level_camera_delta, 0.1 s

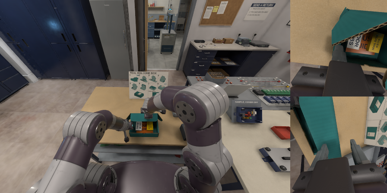R 16 559 413, -3 89 46, -3 -46 89, 62. L -121 697 376, 12 91 40, 99 -14 3, 0. Base. Camera 1644, 0 69 72, 100 0 0

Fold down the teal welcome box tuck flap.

R500527511496500499501 L499505498499500500500 B500500500
